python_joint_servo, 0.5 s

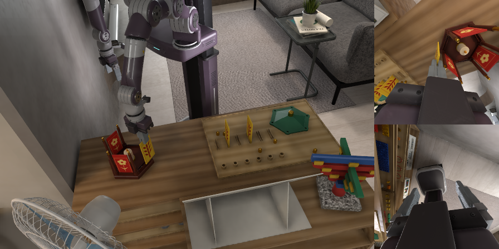R joints -14 24 35 118 1 2 13, 329 -117 170, 0 -1 -100, 0 -100 1, 94. L joints 27 46 16 81 -1 36 -6, 478 406 188, -2 0 -100, 34 -94 -1, 3. Torso joints 783. Base. Camera 769 1152 996, -40 -60 -70, -77 63 -10
right.servo_j([-0.238, 0.414, 0.619, 2.064, 0.013, 0.031, 0.225])
right.gripper.move(0.094)
left.servo_j([0.467, 0.810, 0.286, 1.419, -0.022, 0.627, -0.101])
left.gripper.move(0.003)
torso.move(0.783)
base.move(0.000, 0.000, 0.000)

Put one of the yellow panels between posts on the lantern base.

right.servo_j([-0.239, 0.414, 0.619, 2.064, 0.017, 0.032, 0.222])
left.servo_j([0.424, 0.894, 0.263, 1.325, -0.018, 0.649, -0.132])
left.gripper.move(0.000)
